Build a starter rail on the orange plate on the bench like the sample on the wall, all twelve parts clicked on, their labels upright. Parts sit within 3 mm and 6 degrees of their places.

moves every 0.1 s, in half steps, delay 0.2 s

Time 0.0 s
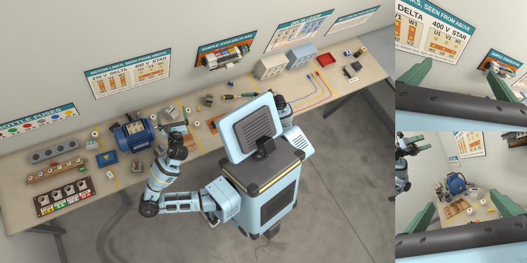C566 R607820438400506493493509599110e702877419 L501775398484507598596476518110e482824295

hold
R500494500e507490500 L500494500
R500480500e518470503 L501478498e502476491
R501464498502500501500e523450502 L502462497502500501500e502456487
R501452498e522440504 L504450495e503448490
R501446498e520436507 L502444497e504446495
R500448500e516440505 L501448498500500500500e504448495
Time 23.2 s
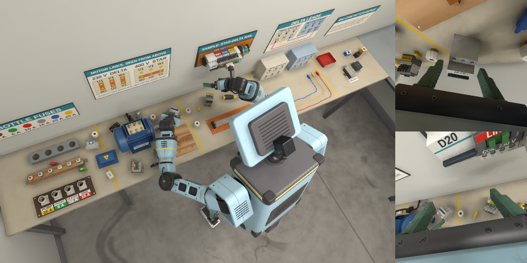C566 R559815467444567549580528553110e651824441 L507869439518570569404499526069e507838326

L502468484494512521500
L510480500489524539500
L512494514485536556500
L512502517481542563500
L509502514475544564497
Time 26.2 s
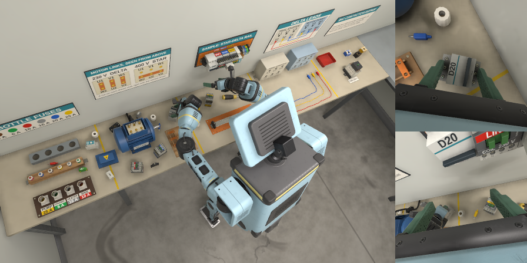C566 R559815467444567549580528553110e651824442 L508872446451586513526500597066e524813364

hold
hold
hold
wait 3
R525498506500504500500e530488513 L500478500501504498500
R554498515497510500500e554484518 L504454501501510496500
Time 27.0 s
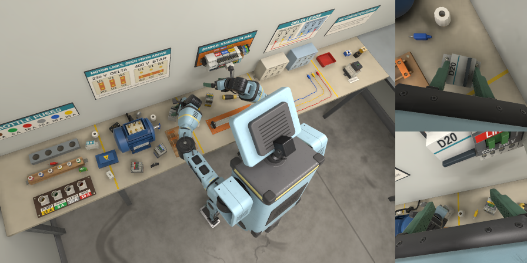C566 R559815467444567549580528553110e651824442 L508872446451586513526500597044e524813364

R579498521496516499500 L528438503507528490500
R590500523496520499500e569496511 L557438500514548488500
R592502521497520500500e578486513 L574448498520562490500
R584498521497520500500e571486508 L587460497525570496500e443498445
R567498517497514500500 L591470498528572506500e457500453
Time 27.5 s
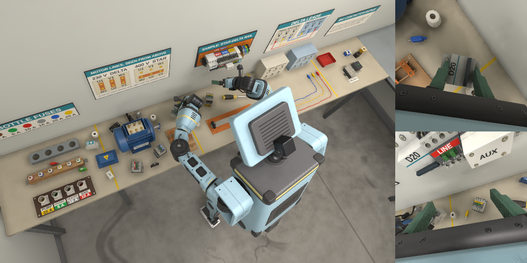C566 R574815472450568553586529543110e665822445 L514861447461588527545493589044e515809357

R546500512497508500500 L591474498528572519500e470502463
R524502508 L588476496526570529500e480500477
L588476493521566536500e489492492
R500500500 L584476491507564540500e500474510
L586478489495564544500e511456526
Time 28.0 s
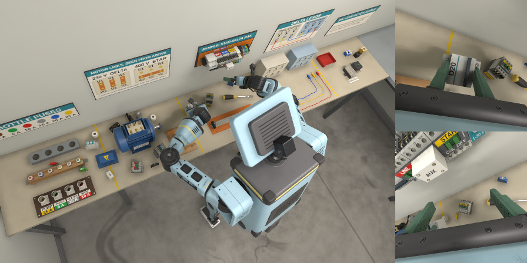C566 R590815476456569557590530533110e678820446 L538853446484574566592486538044e504809346

L586484485483564540500e518444536
L586488482472566531500e526438539
L586490482467568521500e530442537
L588492479469570512500
L592504477470572500500
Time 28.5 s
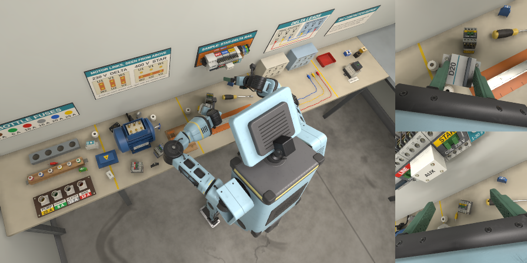C566 R590815476456569557590530532110e678820446 L562848443501577564595520475044e508798353

L591512478474572491500
L566544482482568484500
L534574488490558480500
L509574492496536485500
L496554495499512494500
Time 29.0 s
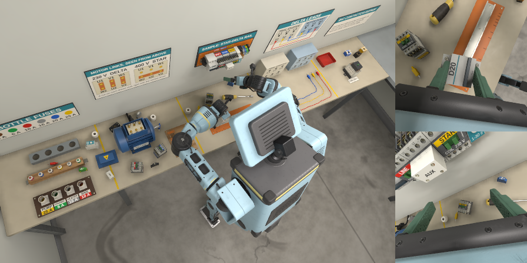C566 R590815476456569557590530532110e678820446 L585852438536588531557506418044e517797362

L495528496
L497510498
hold
hold
L494506498
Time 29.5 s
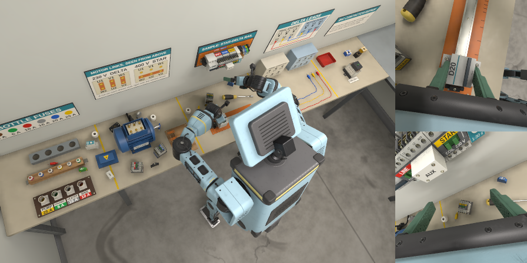C566 R590815476456569557590530533110e678820446 L586865437546586523544501410044e518807361

L488512496498500499500
L486514495
L488512493
L492510494
L496506499
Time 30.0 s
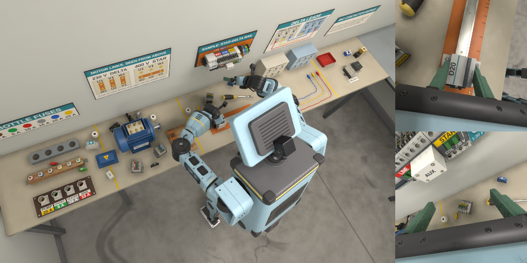C566 R590815476456569557590530533110e678820446 L584868436546586522544500410044e517809360

L499506502
L500506500
L499502502
hold
L500498500500500500500
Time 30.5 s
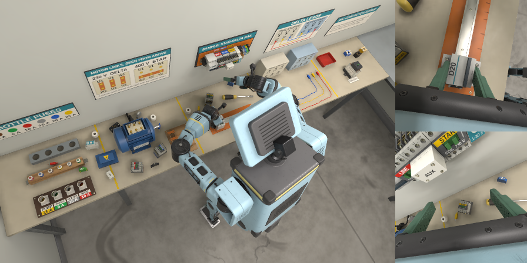C566 R590815476456569557590530532110e678820446 L583870436546586522544499410044e517810359

L502498494
L501500496
L500504500
L500512503
L503522502
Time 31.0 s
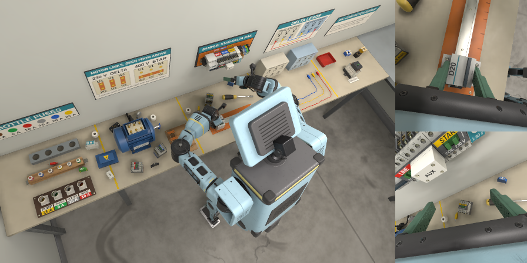C566 R590815476456569557590530533110e678820446 L583870435546586522544500410044e517810359

L504530501
L504534501
L504536501
L504532501
L502516501
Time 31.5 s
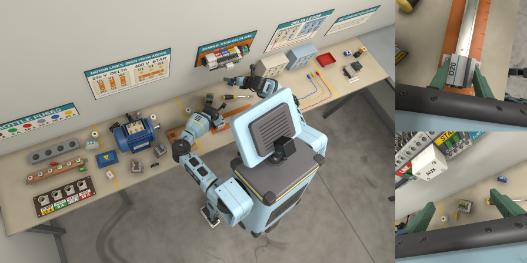C566 R590815475456569557590530533110e678820446 L583870436546586522544500410044e517811359

L500500500
L500498500
L500496500
hold
hold
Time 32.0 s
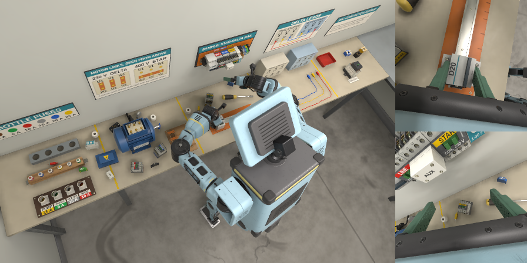C566 R590815476456569557590530532110e678820446 L583870436546586522544500410044e517811359

L500498500500500500512
hold
hold
hold
hold
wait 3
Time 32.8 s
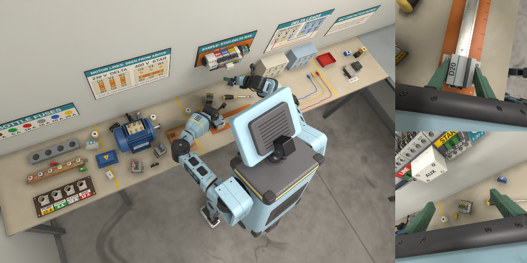C566 R590815476456569557590530533110e678820446 L583870436546586522544500410056e517811359

hold
hold
L491482496
L482462491
L474454491
L468458489500500503500
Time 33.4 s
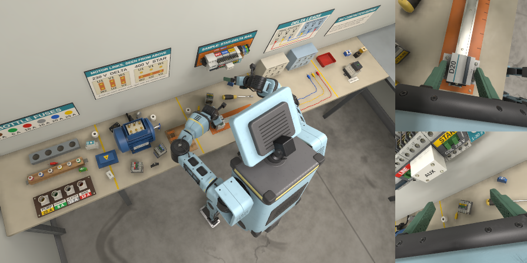C566 R590815476456569557590530532110e678820446 L582867435546586522544500410056e516810358

L451470486509502512500
L430480483519502524500
L408490479530504540500
L392492477539506554500
L388492476543506559500
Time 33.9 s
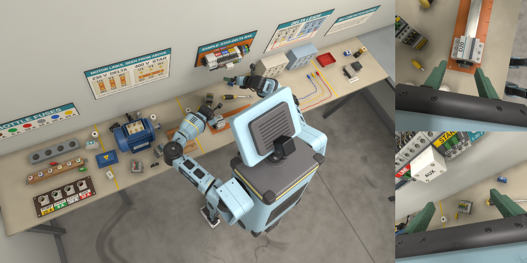C566 R590815476456569557590530533110e678820446 L568858431534589531542515410056e507802352

L390490478542504561500e459472445
L393490480537502557500e467482448
L402486482530502550500
L423488483521502536500
L448496486512500521500
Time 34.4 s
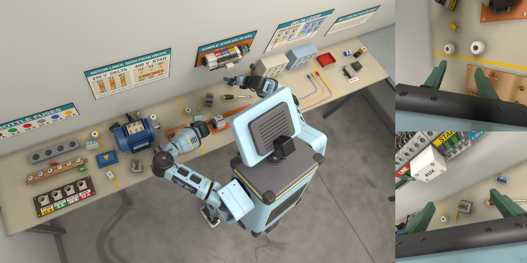C566 R590815476456569557590530533110e678820446 L537856424488578562515563424056e495794336

L472498494506500512500
L491500498502500504500
hold
L502500501
hold
hold
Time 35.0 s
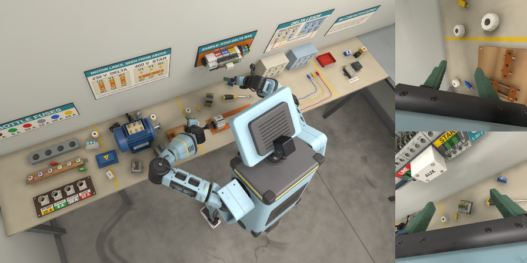C566 R590815476456569557590530532110e678820446 L528855421478570568505570429056e491794328

B499502504
B497507516
B494514533
B491521548
B489525558
B488528565
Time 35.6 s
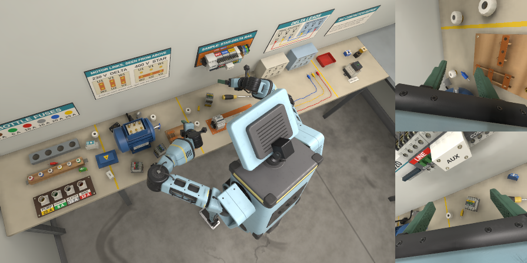C566 R578815470452569554587530539110e670820446 L519855411473570566510570429056e490794319

B487528566
B488526561
B490522552
B493517539
B496510523
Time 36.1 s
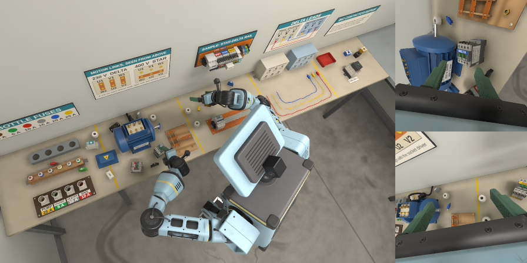C566 R536815439441569541576530558110e632820438 L494855368458570558526570434056e487794272

R502502504500500500500
hold
hold
hold
hold
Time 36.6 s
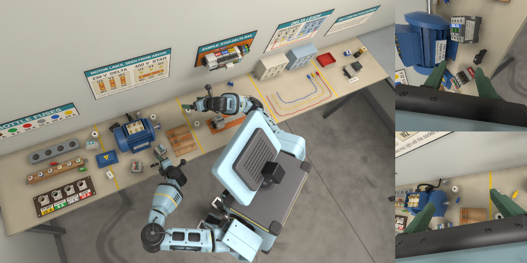C566 R528815430439569538572530562110e620820434 L490855357455570555530570436056e489794257

R500500500
hold
hold
hold
hold
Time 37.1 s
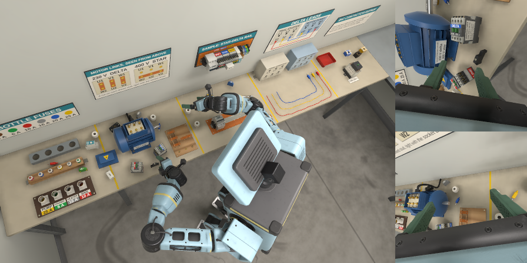C566 R528815431439569538572530562110e621820434 L490855357455570555530570436056e489794257

L480504490509492484507
L459508482518482466519
L448510476523472452500
L448510476527466443515
L451510479527464438500
L453508480525464436500e505502459
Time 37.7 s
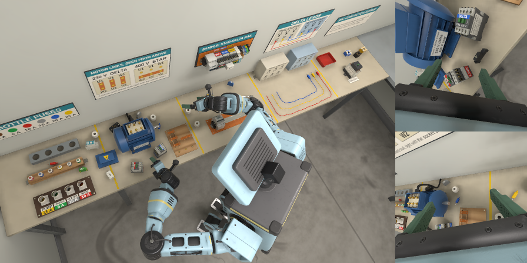C566 R528815430439569538572530563110e621820434 L482856354463572559553568449075e489797248

L454506481522464437500
L454508478518466436500
L450508477515468439500
L446512479512470444500
L457518491507480463500
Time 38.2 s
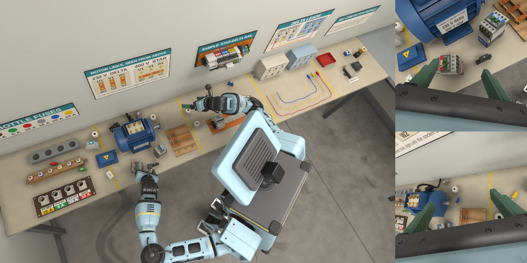C566 R528815430439569538572530563110e621820434 L469858348486573567595529488086e491799237

L472522504503492482500
L487514508500498493500
hold
hold
L501502498
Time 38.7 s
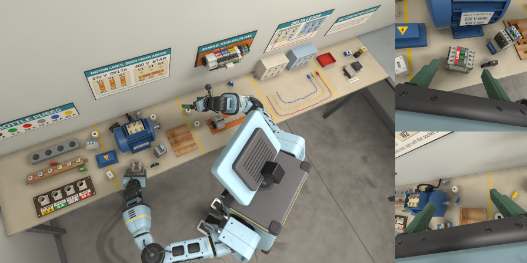C566 R528815430439569538572530562110e621820434 L459862346497571571600500505086e491804239

hold
hold
L500508510
L498518519
L498526526500498500500
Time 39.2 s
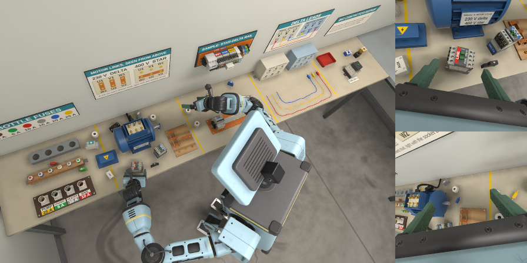C566 R528815430439569538572530563110e621820434 L459863346497571571600500505086e491804239

L499530532
L500532530
L498528526
L497518520
L499514514
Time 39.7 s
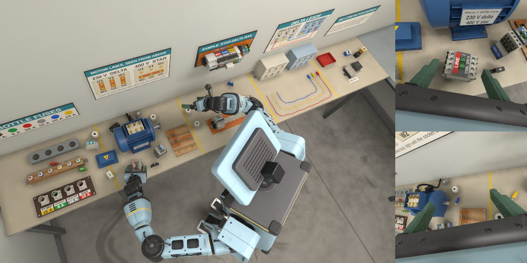C566 R528815430439569538572530562110e621820434 L458871353496571570600500505086e491808247

hold
hold
L500498500500500503467
L500500500
L500500500500500500500
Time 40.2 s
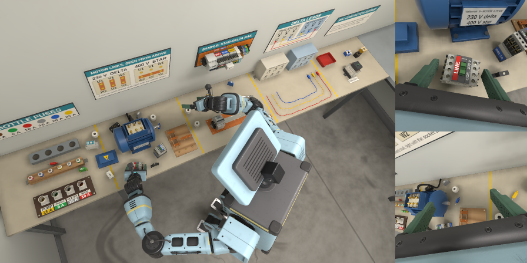C566 R528815430439569538572530563110e621820434 L458873356496571571600500506086e491810250

hold
hold
hold
hold
hold
hold
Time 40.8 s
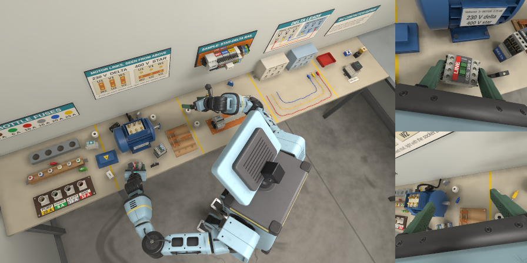C566 R528815430439569538572530563110e621820434 L458873356496571571600501506064e491810250

hold
R488516479501500498500 L503478502499500502500
R476532455501500498492 L506450505498502506500
R466544435500498500500e472504487 L513420512497508520500
R462554424497496500492e469506484 L524404518493514537500
R457558418490492503500 L531390526489518552500
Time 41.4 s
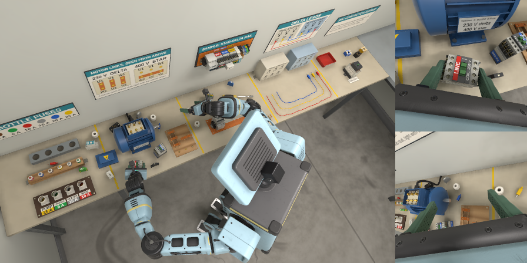C566 R525820424439570538572529563102e618822432 L459866357494572570600505504064e490807250

R456562415485490506492 L532390527483522562500
R456558415485490506500 L532386527480524567500e500422527
R456560415489490504500 L531386526477524565500e504420535
R457560418501496496500 L529390524477522558500e509424539
R460560420515504486500e427490458 L528400523479518549500e513432540
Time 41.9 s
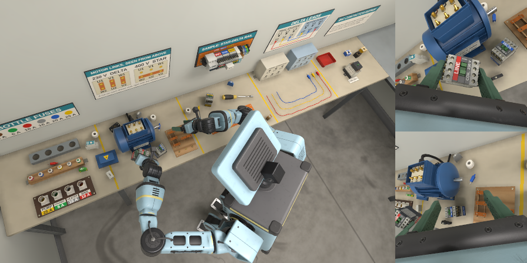C566 R513835400434571526566538565086e609829425 L468836364467572562582554481064e489786252

R462556424527510480500e407454461 L522420517485512534500e512444531
R464558431534514475500e397440448 L516448512490506520500
R465552437534514475500e397438434 L508474506
R468544446530512480500e413442430 L503488502500502503500
R476540469518508489500e445460449
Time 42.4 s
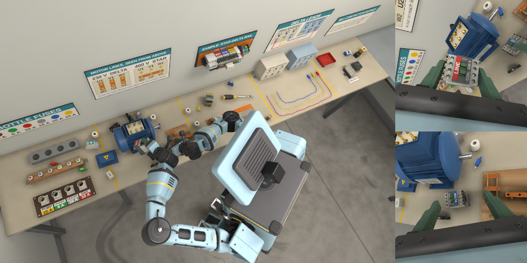C566 R503852379448573544575513565086e588825411 L474815369451567555556573462064e491769262

R480530490e475476474
R489518502501500498500e492488491
hold
hold
hold
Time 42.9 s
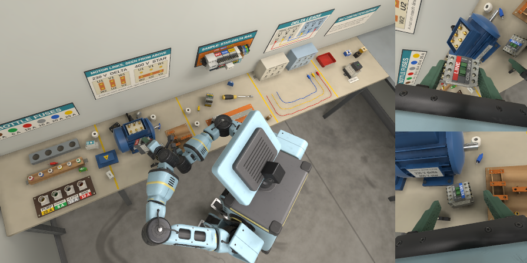C566 R497860373456570556578499562086e574815399 L474814369451567556556573461064e492768262

R494512498497498500500e497494500
R487526500497496500500e496486499
R483536510e494486498
R478538519500498500500e494488495
R479538522e496500495
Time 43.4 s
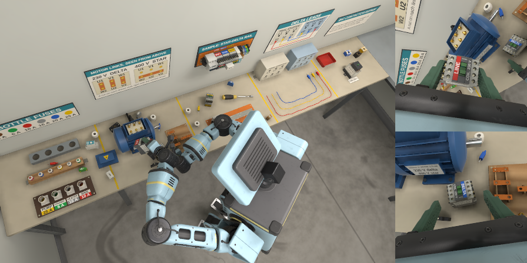C566 R495864373455571554577500564086e574814399 L474814369451567556556573462064e492769262

R480528523
R487526518
R490516513
R495508506
hold
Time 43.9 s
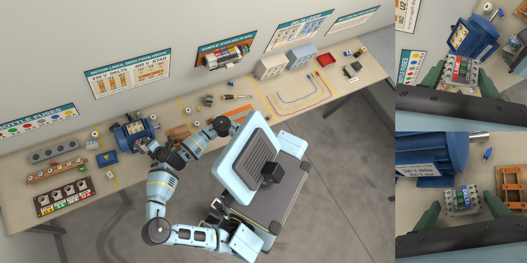C566 R490873378455571554577500564086e573814397 L474815369451567556556573461064e492769262

hold
R500498500500500500467
hold
hold
R500500500
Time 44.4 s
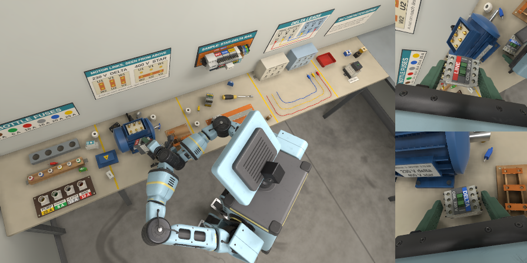C566 R490873379455571554577500564070e573814397 L474815369451567556556573462064e492769262

hold
hold
R505480504500498500500
R512460511501494498500
R524446525506478492500
R538446536512458484500
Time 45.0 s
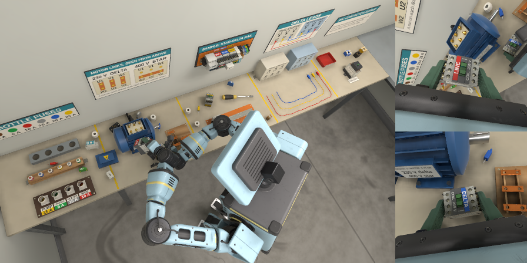C566 R490871380454571553576500565064e573814398 L474815369451567556556573461064e492769262

R543448542517444480500
R545452543520436480500e563436582
R543454542524432481500e570434577
R542454541526434485500e574438568
R543456542528438489500e579442559
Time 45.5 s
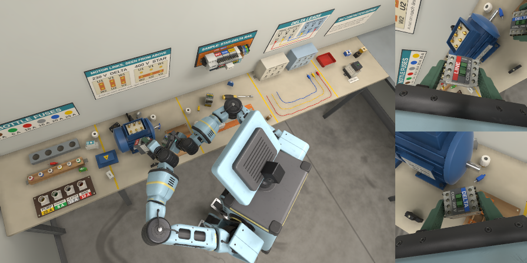C566 R501857390443572540536479591064e585800419 L474814369451567556556573462064e492769262

R542452541528444493500e579446549
R535462533521460496500e567460535
R526474525512476497500e546474522
R513484512
R505496504503498500500
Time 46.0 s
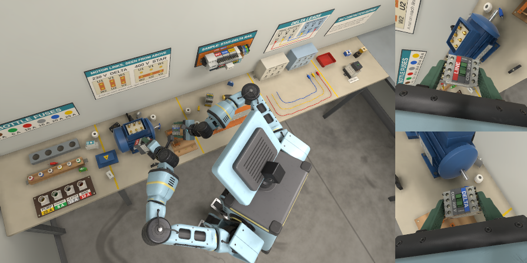C566 R511846401432569524488457589064e605785434 L474814369451567556556573462064e492769262

hold
hold
B500500499
B501497492
B502491480
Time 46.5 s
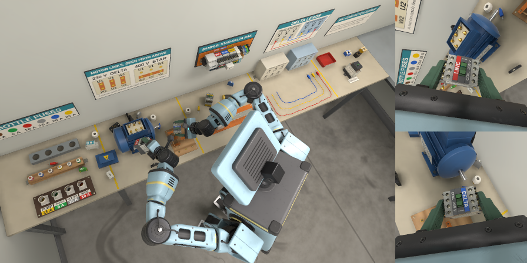C566 R512845402431569524486455588064e608784435 L474815369451567556556573461064e492769262

B503485466
B503480453
B504475442
B505472434
B505470430
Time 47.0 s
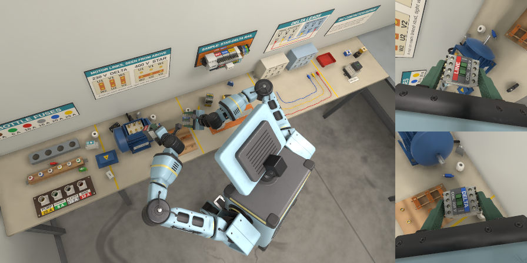C566 R528845421435569532497455589064e624784441 L486815392458567561551573455064e491769279

B504469428
B504470430
L502496497 B504473435
B504476442
B504480452
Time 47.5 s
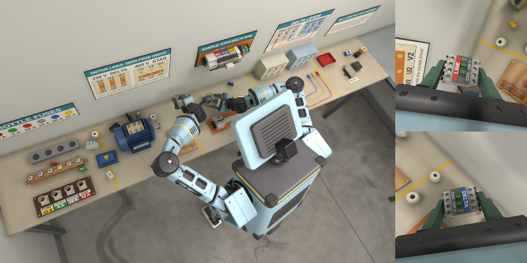C566 R571845455445569548520455587064e668784448 L523815438476567570537573443064e498769328

B503485464
B502491478
hold
hold
R497498498
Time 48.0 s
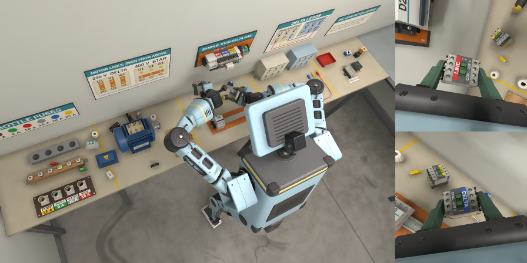C566 R598845468453569555533455583064e697784447 L548815458486567573529573438064e508769356

hold
hold
hold
hold
hold
